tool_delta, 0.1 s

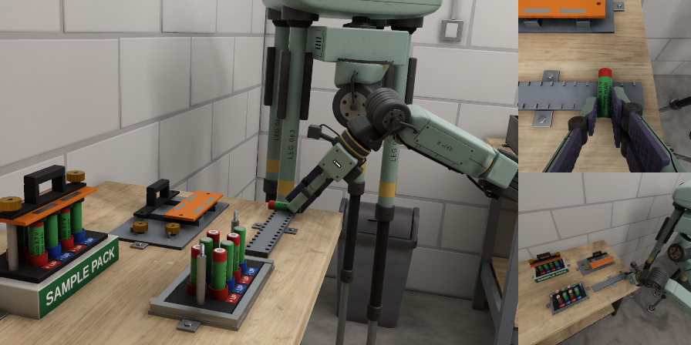R 96 330 1062, -60 79 16, 26 0 97, 17. Base. Camera 1165, 1 25 97, 100 -6 0

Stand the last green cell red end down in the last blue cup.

R510498488500499501493 B500500500
